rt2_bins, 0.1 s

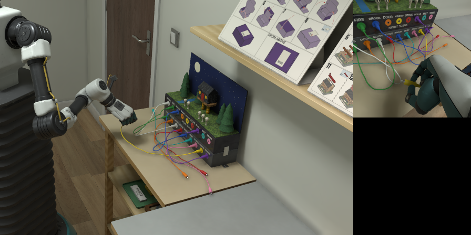R 310 -414 98, 41 5 -91, 8 -100 -2, 0, tips 17 34 106, 19 55 108, 7 45 63, -10 43 56, -22 42 51. Base. Camera -1148 -1362 1067, 79 39 -47, 48 -88 8

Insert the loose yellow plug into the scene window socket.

0 127 116 135 128 128 105 253 128 128 128 128 128 128 128 128 128 128 128 128 128 128 128 128 128 128
